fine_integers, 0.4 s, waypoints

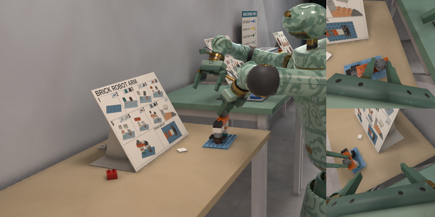R 533 -225 942, 41 40 -82, 70 -71 0, 109. L 485 -53 871, 38 -51 -77, -80 -60 0, 30. Base. Camera 708 1354 1230, 1 -97 -23, -100 0 -5
53309,-22509,94196,-25863,-10566,-8148,10932,48523,-5323,87055,24198,-12032,8664,3036,0,0,0

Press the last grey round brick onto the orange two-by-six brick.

53393,-22486,94229,-25864,-10565,-8143,10932,48492,-5256,87003,24286,-12040,8497,4828,-6,-19,2
